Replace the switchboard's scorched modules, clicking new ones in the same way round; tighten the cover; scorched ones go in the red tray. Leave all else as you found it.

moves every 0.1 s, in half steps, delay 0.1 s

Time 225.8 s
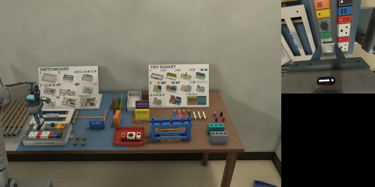C533 R336747553500600499497499400043e330659471

R500520500
hold
R502500499
R500500500
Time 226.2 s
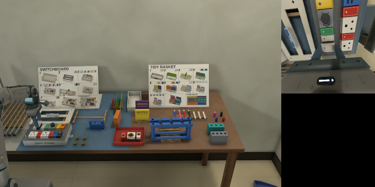C533 R336750554500600500497500400043e330660472

hold
R500502500
R502506499
R503508497
R502508499
R500506500
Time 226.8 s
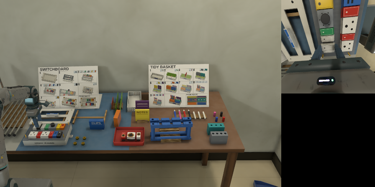C533 R336752554500600500497500400043e330660472

R500508500
R500510500
R502512499
R503512500e507502505
